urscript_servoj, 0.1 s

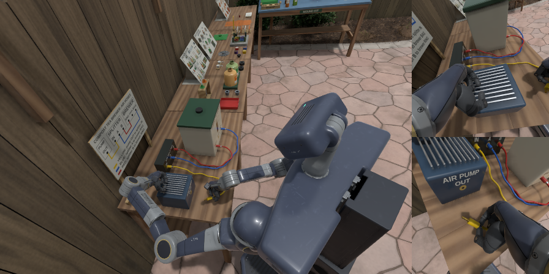R joints -3 31 -60 94 4 -90 91, 417 101 844, -9 38 -92, 93 -31 -22, 0, tips 18 35 107, 19 55 108, 7 45 63, -10 43 56, -22 42 51. L joints 40 70 -60 48 95 -83 -37, 596 241 953, -27 -27 -92, -71 70 0, 6, tips 18 -32 107, 18 -62 108, 6 -43 74, -4 -39 67, -29 -38 57. Torso joints 587. Base. Camera -56 417 1868, 57 -42 -71, -69 -71 -14
servoj([-0.0532, 0.5393, -1.0411, 1.6339, 0.0642, -1.5645, 1.5853]) # right
rq_move(255) # right
set_thumb([0.018, 0.035, 0.107]) # right
set_index([0.019, 0.055, 0.108]) # right
set_middle([0.007, 0.045, 0.063]) # right
set_ring([-0.010, 0.043, 0.056]) # right
set_little([-0.022, 0.042, 0.051]) # right
servoj([0.7059, 1.2174, -1.0495, 0.8463, 1.6558, -1.4419, -0.6442]) # left
rq_move(240) # left
set_thumb([0.018, -0.032, 0.107]) # left
set_index([0.018, -0.062, 0.108]) # left
set_middle([0.006, -0.043, 0.074]) # left
set_ring([-0.004, -0.039, 0.067]) # left
set_little([-0.029, -0.038, 0.057]) # left
set_torso([0.587])
set_base([0.000, 0.000, 0.0000])

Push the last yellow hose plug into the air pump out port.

servoj([-0.1454, 0.5701, -1.0004, 1.5697, 0.0125, -1.6219, 1.7549]) # right
rq_move(254) # right
set_thumb([0.019, 0.047, 0.100]) # right
set_index([0.021, 0.044, 0.102]) # right
set_ring([-0.010, 0.042, 0.056]) # right
set_little([-0.021, 0.041, 0.051]) # right
servoj([0.6727, 1.2098, -1.0647, 0.7621, 1.6700, -1.4145, -0.7254]) # left
rq_move(239) # left
set_ring([-0.001, -0.039, 0.066]) # left
set_little([-0.030, -0.039, 0.059]) # left
set_torso([0.588])
set_base([0.000, 0.000, -0.0004])
